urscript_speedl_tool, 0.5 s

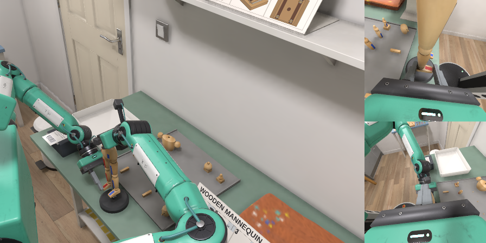R -214 705 852, -55 57 61, 74 0 67, 0. L -229 929 852, 54 61 -58, -74 0 -68, 42. Base. Camera 1795, 3 60 80, 100 -5 0

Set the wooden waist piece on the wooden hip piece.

speedl(in_tool([0.000, -0.001, 0.000, 0.00, 0.00, 0.00]), a=5) # right
rq_move(255) # right
speedl(in_tool([-0.001, -0.001, -0.001, 0.00, -0.01, 0.00]), a=5) # left
rq_move(125) # left
set_base([0.000, 0.000, 0.000])
